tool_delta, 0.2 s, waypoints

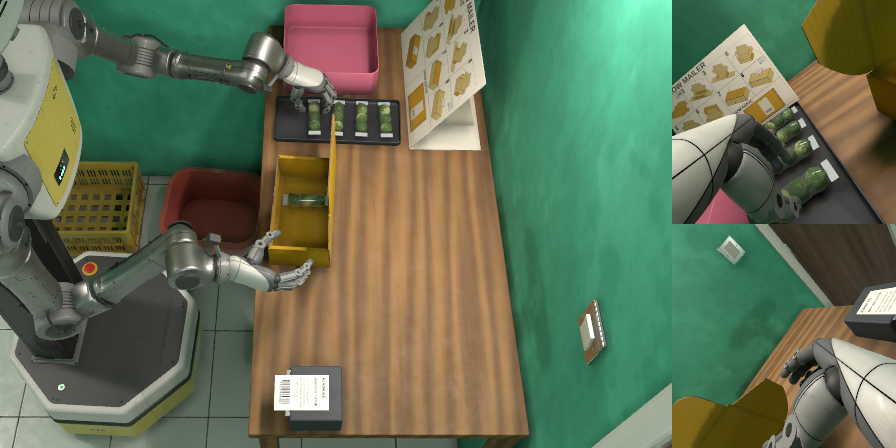R -44 1426 797, 63 22 74, 69 26 -67, 79, tips 11 3 134, 25 98 136, 7 98 136, -12 99 131. L -1 1555 1300, 10 99 0, -99 10 -3, 42, tips 14 -22 134, 25 -80 136, 7 -80 136, -11 -80 131. Base. Camera 2418, 3 85 52, 100 -4 0

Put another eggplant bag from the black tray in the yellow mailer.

R500500500500500500499t500500500i500500500m500500500r500500500 L500503532500500499501t500500500i500500500r500499501 B500500500
